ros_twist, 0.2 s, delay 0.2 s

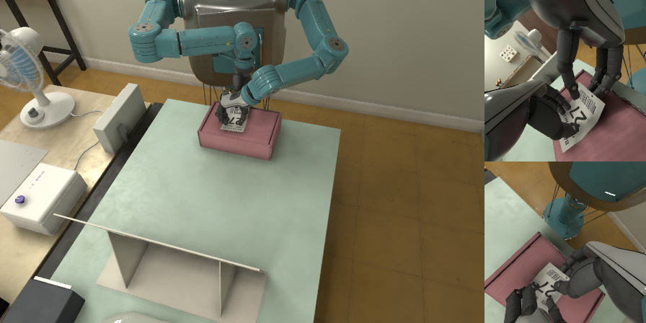R 439 -27 114, 61 -24 -76, -70 28 -66, 18, tips 15 31 124, 21 66 124, 4 64 126. L 493 -48 91, -2 -4 -100, 38 92 -4, 30, tips 16 -25 124, 21 -69 125, 4 -69 125. Base. Camera 1286 -83 850, -63 5 -78, 11 99 -3

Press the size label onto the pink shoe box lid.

right_twist: {linear: {x: -0.029, y: 0.014, z: 0.010}, angular: {x: 0.00, y: 0.00, z: 0.00}}
right_gripper: {position: 0.034}
right_thumb: {thumb_x: 0.000, thumb_y: -0.010, thumb_z: -0.001}
right_index: {index_x: -0.001, index_y: 0.014, index_z: -0.001}
right_middle: {middle_x: 0.001, middle_y: 0.013, middle_z: 0.000}
left_twist: {linear: {x: 0.000, y: 0.000, z: 0.000}, angular: {x: 0.00, y: 0.00, z: 0.00}}
left_gripper: {position: 0.030}
left_thumb: {thumb_x: 0.000, thumb_y: 0.000, thumb_z: 0.000}
left_index: {index_x: 0.000, index_y: 0.000, index_z: 0.000}
left_middle: {middle_x: 0.000, middle_y: 0.000, middle_z: 0.000}
cmd_vel: {linear: {x: 0.000, y: 0.000}, angular: {z: 0.00}}
